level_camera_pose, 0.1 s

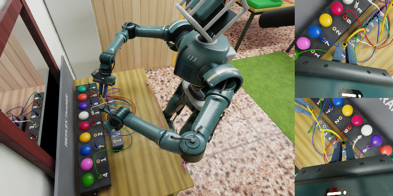R -239 718 623, -19 86 -47, -96 -6 27, 12. L -182 760 453, -42 86 29, 66 6 75, 12. Base. Camera 930, 2 76 65, 100 -2 0
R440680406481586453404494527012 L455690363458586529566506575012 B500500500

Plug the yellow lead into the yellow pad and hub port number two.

R435683396478578441405497532000 L455700364449578537561503579000
